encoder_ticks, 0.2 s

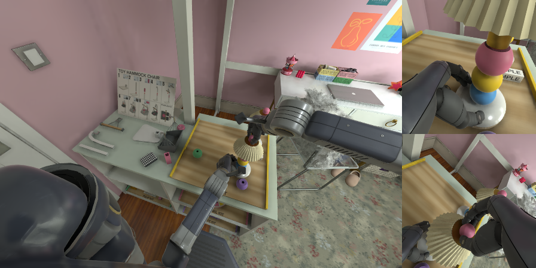R joints 32 97 -91 106 63 -71 70, 487 -47 257, 0 1 -100, 98 18 0, 20, tips 14 31 124, 24 64 125, 6 68 125, -10 40 63, -21 39 57. L joints 65 -23 -80 92 -32 -31 63, 476 -28 43, 38 -56 -73, -87 -49 -8, 57, tips 18 -11 124, 23 -82 125, 8 -85 125, -9 -41 63, -21 -40 56. Torso joints 579. Base. Camera 91 36 679, 63 20 -75, 31 -95 1
2414,3155,1009,3249,2763,1240,2846,20,14,31,124,24,64,125,6,68,125,-10,40,63,-21,39,57,2783,1783,1135,3092,1688,1693,2763,57,18,-11,124,23,-82,125,8,-85,125,-9,-41,63,-21,-40,56,579,0,0,2048

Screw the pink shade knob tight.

2349,3169,1000,3232,2744,1124,3027,4,18,56,114,22,53,121,5,57,120,-10,40,61,-20,40,54,2792,1776,1134,3080,1674,1698,2767,56,15,-12,125,23,-83,125,6,-82,125,-10,-41,63,-21,-40,58,578,0,0,2048
